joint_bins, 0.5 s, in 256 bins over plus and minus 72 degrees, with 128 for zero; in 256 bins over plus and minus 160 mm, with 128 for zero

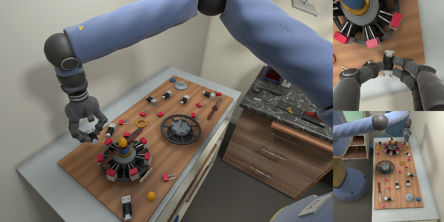R joints 112 2 -114 85 -69 23 88, 793 151 112, 1 0 -100, 10 99 0, 19, tips 0 -21 176, 15 20 177, -15 20 178. Torso joints 637. Base. Camera 249 268 672, 54 -51 -66, -66 -75 4

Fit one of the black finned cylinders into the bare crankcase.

136 141 123 141 132 131 92 6 128 128 128 128 128 128 128 128 128 128 128 128 128
